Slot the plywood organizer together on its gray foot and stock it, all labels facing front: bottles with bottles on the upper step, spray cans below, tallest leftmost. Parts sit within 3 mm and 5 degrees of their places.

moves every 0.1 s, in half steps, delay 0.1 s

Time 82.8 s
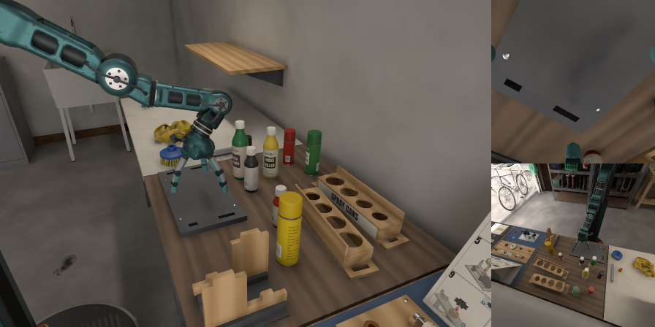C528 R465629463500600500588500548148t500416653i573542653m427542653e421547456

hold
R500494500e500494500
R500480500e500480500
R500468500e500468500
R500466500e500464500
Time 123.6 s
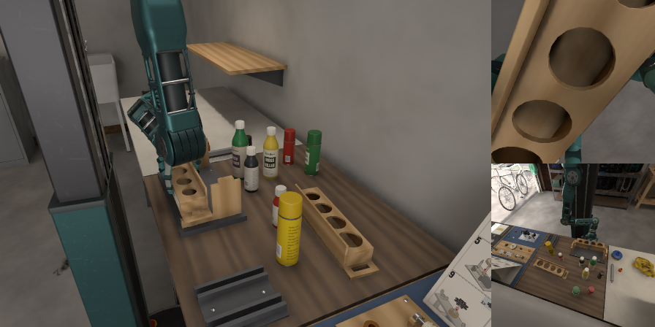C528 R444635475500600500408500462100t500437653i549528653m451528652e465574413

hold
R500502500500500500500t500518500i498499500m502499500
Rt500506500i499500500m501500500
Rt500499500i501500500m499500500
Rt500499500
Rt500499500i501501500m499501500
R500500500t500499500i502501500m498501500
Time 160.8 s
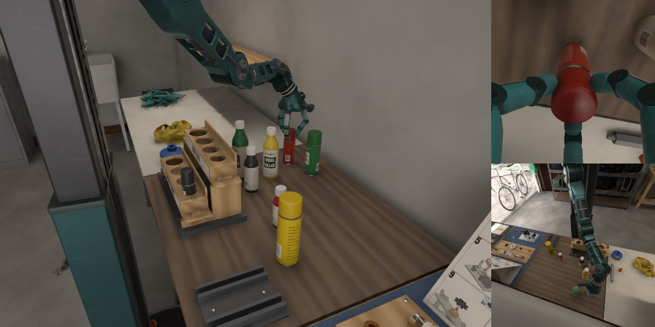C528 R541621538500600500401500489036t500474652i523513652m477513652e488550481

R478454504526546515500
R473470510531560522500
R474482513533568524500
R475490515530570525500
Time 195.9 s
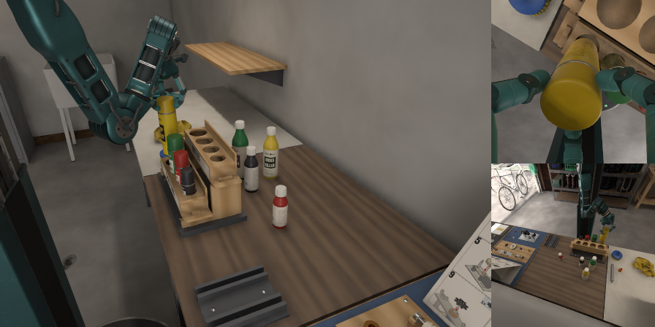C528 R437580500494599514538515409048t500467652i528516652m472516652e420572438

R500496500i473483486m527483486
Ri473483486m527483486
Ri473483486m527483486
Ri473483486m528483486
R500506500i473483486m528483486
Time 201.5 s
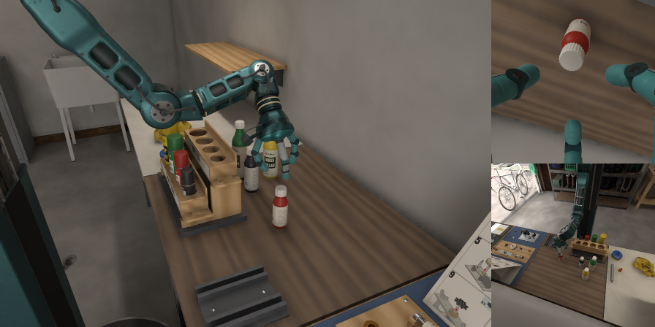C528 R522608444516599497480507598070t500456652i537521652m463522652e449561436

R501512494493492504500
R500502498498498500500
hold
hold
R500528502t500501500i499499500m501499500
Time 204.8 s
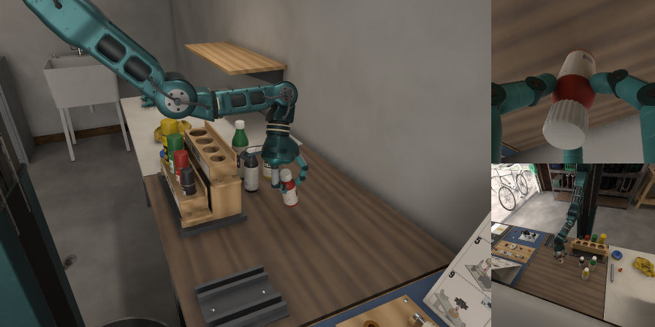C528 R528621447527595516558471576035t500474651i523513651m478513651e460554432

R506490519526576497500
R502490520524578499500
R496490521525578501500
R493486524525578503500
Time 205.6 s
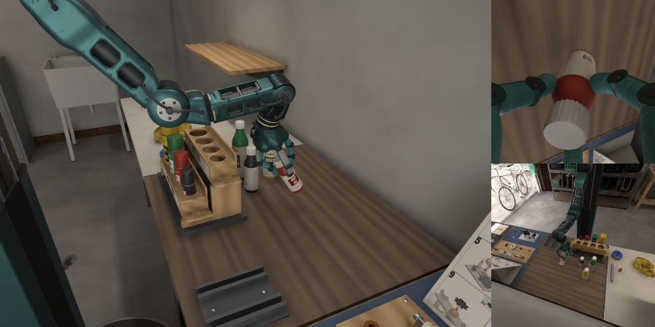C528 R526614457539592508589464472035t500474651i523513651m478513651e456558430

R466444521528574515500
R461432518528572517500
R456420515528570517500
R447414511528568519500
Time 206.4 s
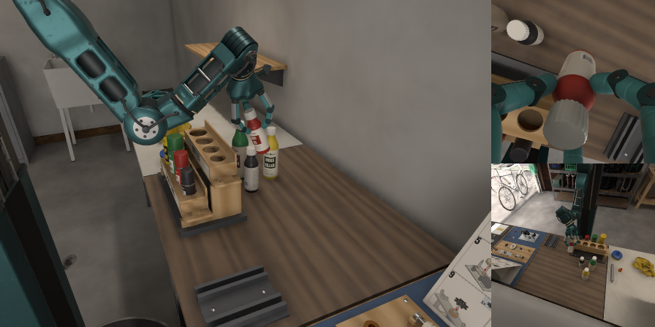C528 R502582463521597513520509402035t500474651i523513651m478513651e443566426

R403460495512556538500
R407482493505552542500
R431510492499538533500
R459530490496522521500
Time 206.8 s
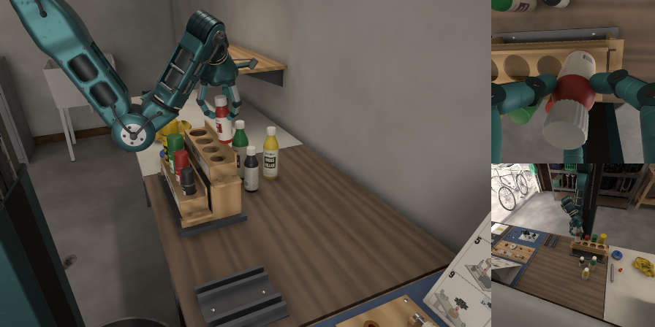C528 R482575462500599516477516404035t500474651i523513651m478513651e436570424

R482524493496508511500
hold
hold
hold
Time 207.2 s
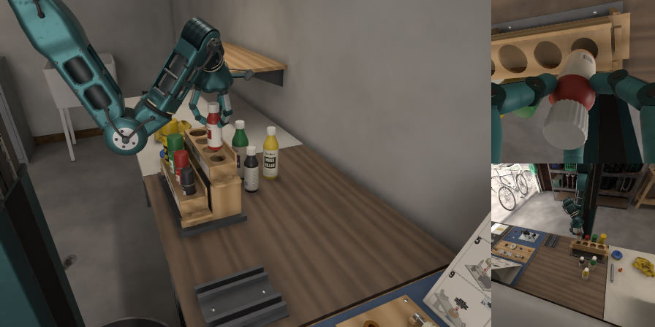C528 R478579461494599515470512405035t500474651i523513651m478513651e432571423

R502514500498500500500
R506528501496498503500
R506528501496498503500
R504522501496498501500
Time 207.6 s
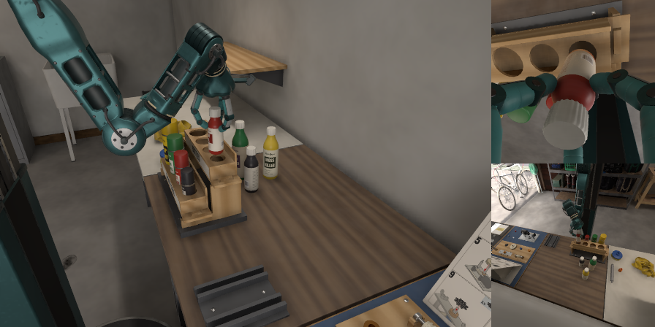C528 R479583461492599513471510405035t500474651i523513651m478513651e431572423

R502518502
R502514500500500500500
R500514498
R498514498
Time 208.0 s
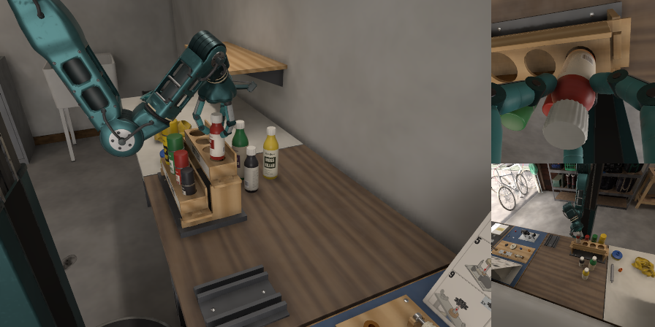C528 R479587461492599512471509405035t500474651i523513651m478513651e430572423

R500516500
R500520500
R500530500
R500534500
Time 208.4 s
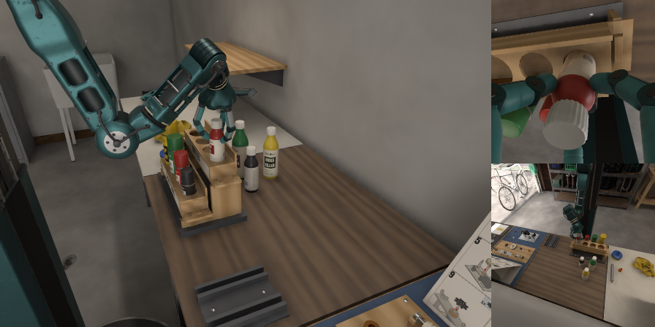C528 R479591461492599512471509405035t500474651i523513651m478513651e427573422

R500530500
R500524500
R500514500
hold
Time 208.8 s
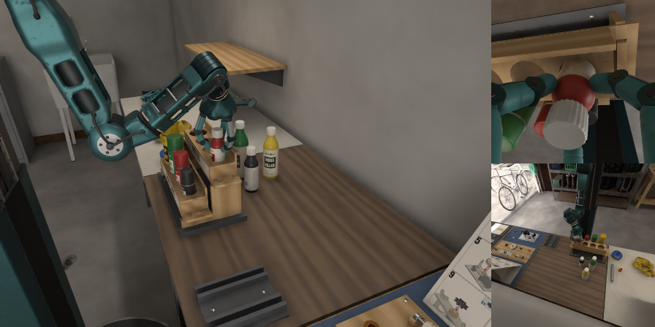C528 R479597461492599512471509405035t500474651i523513651m478513651e424574421

hold
R500502500t500512496i485491494m514492494
Rt500500501i499500500m501500500
Rt500499500i501500500m499500500
R500498500t500499500i501501500m499501500
R500476500t500498499i501501500m499501500
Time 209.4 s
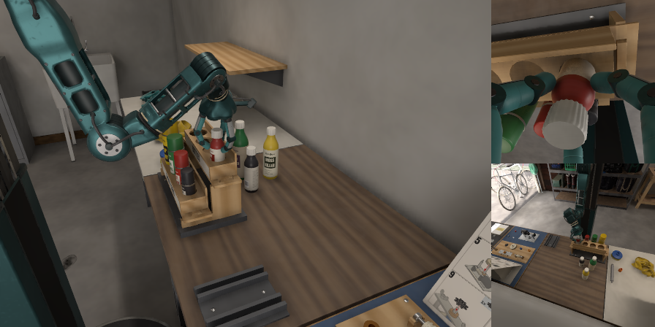C528 R479597461492599512471509405039t500472652i524514652m476514652e423574421

R502448502i502501500m498501500
R502418502t500491500i508505500m492505500
R504402507501496496500t500489500i510505500m490506500
R516420536501474475500
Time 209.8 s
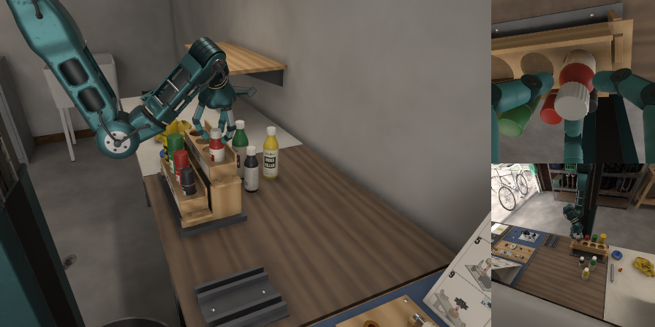C528 R479587461493599512471509405045t500469652i527516652m473515652e429572423

R529454563499452455500t500495500
R532486577493436444500
R532508575488428441500
R528522568484428442500
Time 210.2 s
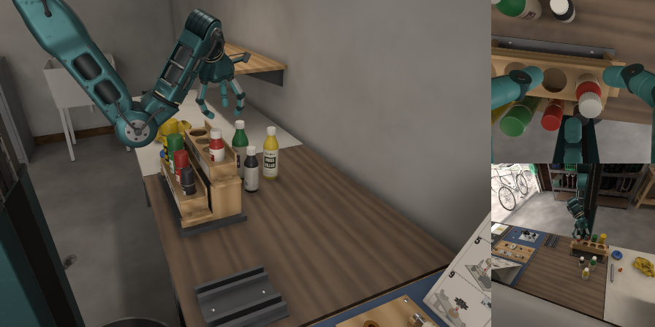C528 R485575473518598512506511401064t500460652i535520652m465520652e435569430

R527526560482428440500
R528528547478428443500
R530532539475430446500
R531534530471430451500
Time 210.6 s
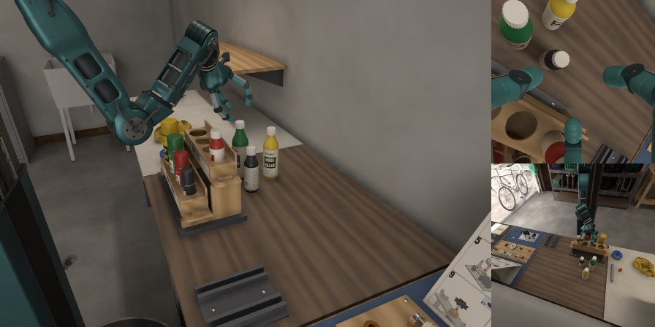C528 R492580486551584517556483419064t500459652i535520652m465520652e431570433

R531534522468430454500
R530534518464428456500
R528534515463428461500
R527530513462428465500
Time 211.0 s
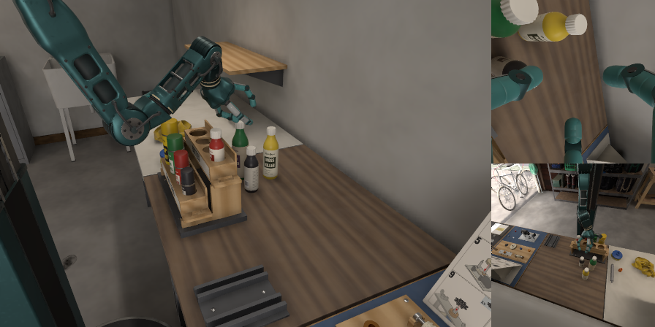C528 R500588492566569531575444465064t500459652i535520652m465520652e429571434

R527524511463428467500
R527518511461426471500
R525512511462426473500
R520506510461424477500
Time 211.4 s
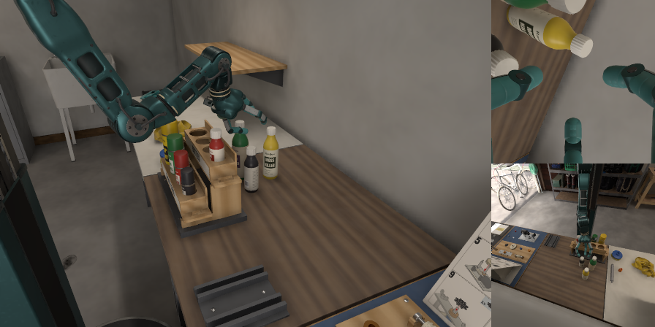C528 R505593495560564548561425524064t500459652i535520652m465520652e432569436

R516504509459422480500
R509502506460420484500
R505502505458420486500
R498502500457418488500
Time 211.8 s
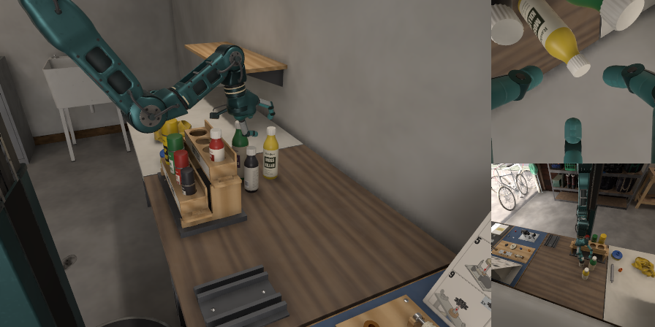C528 R509595497539572558520432571064t500459652i535520652m465520652e439565441

R491504498456416493500
R486506493456416495500
R483510487454416497500
R484512483455420501500
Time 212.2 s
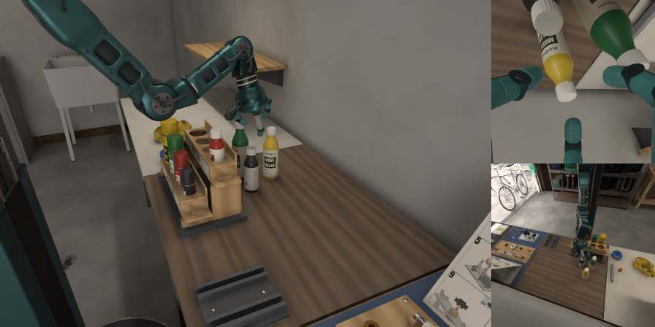C528 R507596496510588547465459584064t500459652i535520652m465520652e445559446

R488514480457428501500
R492524481467444501500
R495530487478464501500
R498520492488482500500
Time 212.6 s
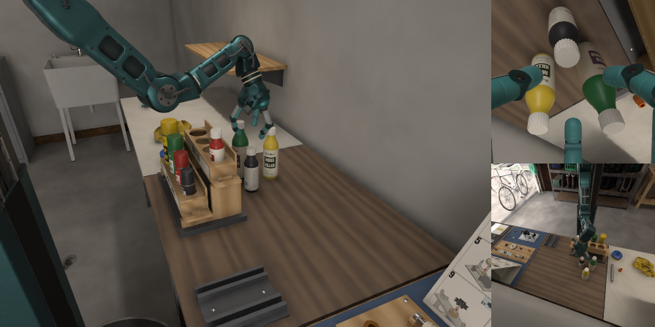C528 R504600491492598518425482563064t500459652i535520652m465520652e446556451

hold
hold
hold
R498520500
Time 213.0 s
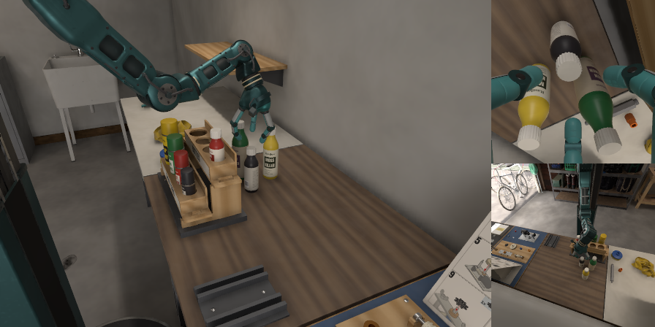C528 R503603490490599512420485558064t500459652i535520652m465520652e446556451

R500542500
R500562498
R502572498
R502574500
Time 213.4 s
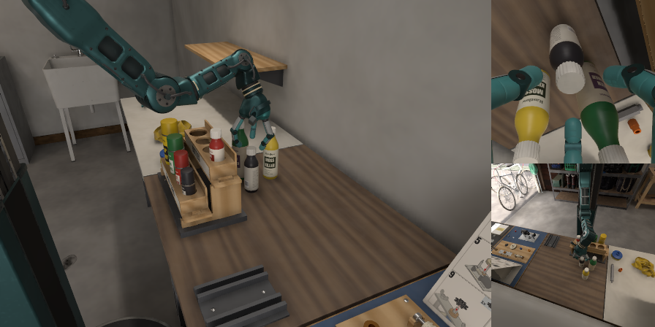C528 R503611490490599512420485558064t500459652i535520652m465520652e445557451

R500564500
R500550500
R500538500
R500520500
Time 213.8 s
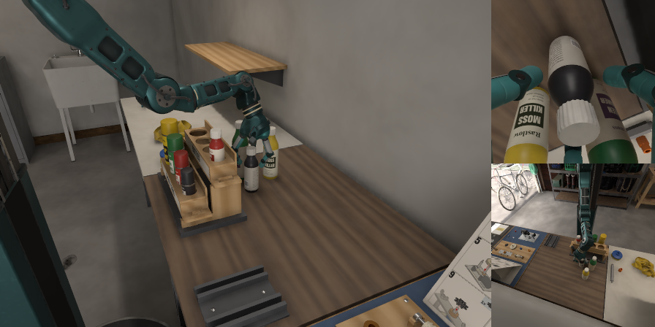C528 R503626490490599512420485558064t500459652i535520652m465520652e445557451

hold
hold
hold
Rt500505500i496498500m504498500
Rt500510500i491495500m509495500
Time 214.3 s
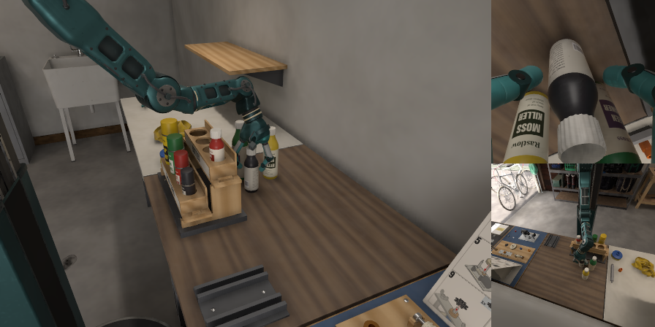C528 R503628490490599512420485558064t500459652i535520652m465520652e445557451

Rt500511500i490494500m510494500
Rt500504500i497498500m503498500
Rt500506499i492496498m508496498
Rt500514495i483490492m518490492
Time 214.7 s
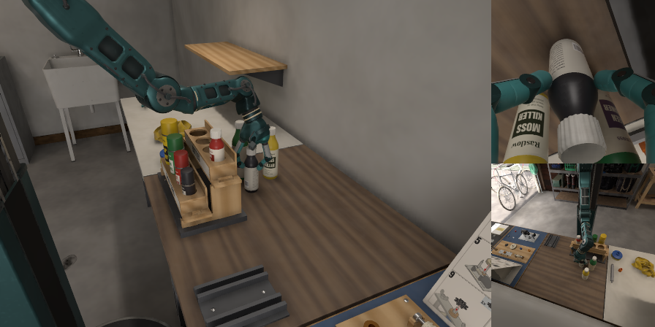C528 R503628490490599512420485558046t500469652i527516652m473516652e445557451

Rt500522490i473484485m528484485
Rt500522490i473484485m528484485
R500486500t500521491i474485486
R502462500
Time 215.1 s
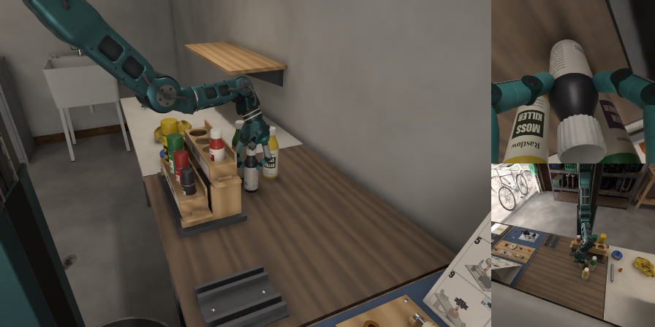C528 R503628490490599512420485558041t500471651i525514651m475515651e445557451

R507438494506516501500
R517422482515540501500
R528428476519560502500
R532446479523572501500
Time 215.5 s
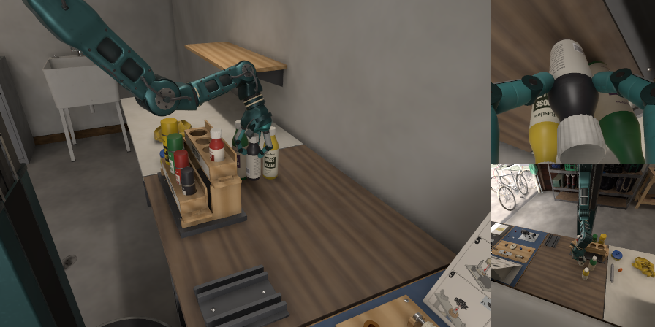C528 R507612487495597523438479576041t500471651i525514651m475515651e447558448

R536462484525578501500
R535472493522580499500
R534478505520580498500
R531482514520578496500
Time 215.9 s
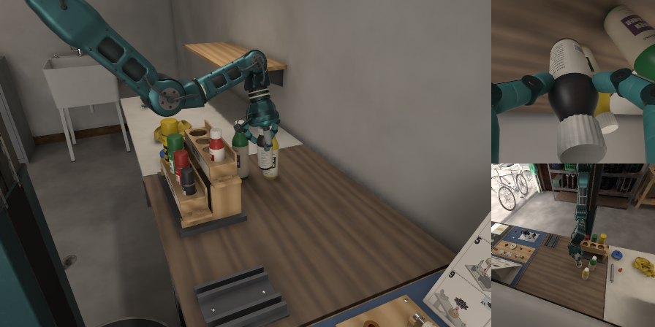C528 R514606486511592537483465592041t500471651i525514651m475515651e449557445

R532482518521580494500
R535480519521580494500
R535472523524578495500
R536464525525578495500
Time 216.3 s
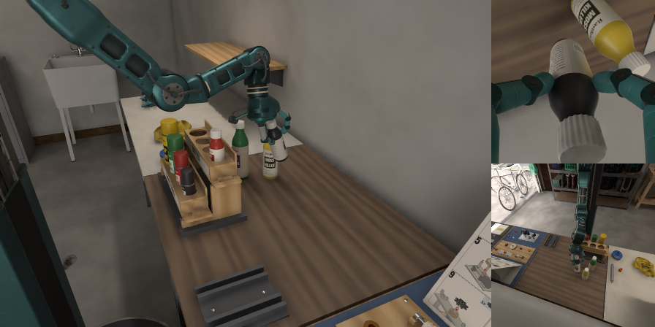C528 R522602490538585536535451580041t500471651i525514651m475515651e452555447

R536458525526576499500
R531454522529572500500
R524454518525562501500
R517462513519546502500
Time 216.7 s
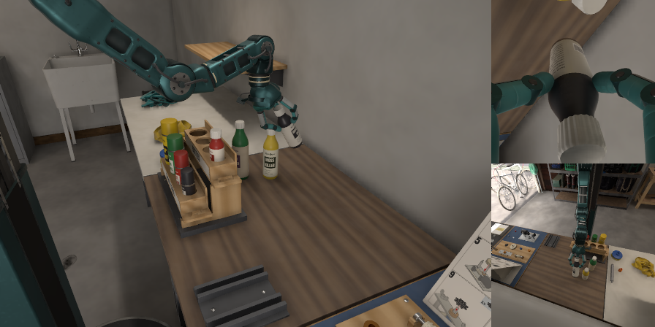C528 R530593495556579525569438539041t500471651i525514651m475515651e455550451

R510476508513528503500
hold
R500496498504502499500
R500498498
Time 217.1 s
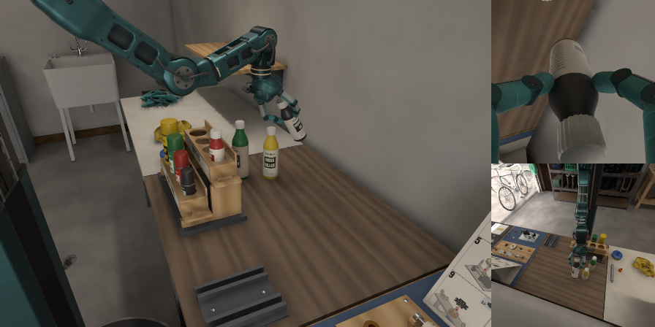C528 R532589497559578521575437521041t500471651i525514651m475515651e458547452

hold
B496500500
B485500500
B470500500
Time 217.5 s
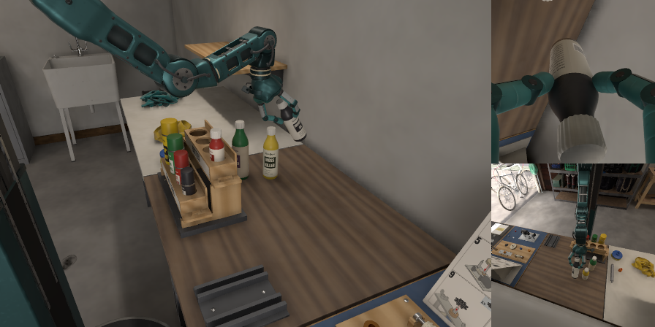C528 R530589496559578522575437521041t500471651i525514651m475515651e455547451

R489492498500500498500 B457500500
B448500500
R487490497 B444500500
B445500500
